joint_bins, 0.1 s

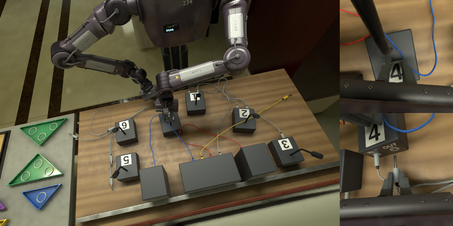R joints 33 70 -121 127 35 -30 82, 240 -155 39, 49 36 -79, 1 -91 -41, 13. L joints 69 -7 -104 86 -74 -37 167, 355 -127 78, 27 -7 -96, -25 -97 0, 22. Torso joints 826. Base. Camera 803 -125 976, -47 1 -88, 19 98 -9

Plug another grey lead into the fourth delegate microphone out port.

128 128 128 128 128 128 128 0 127 128 127 127 130 127 127 51 128 128 128 128
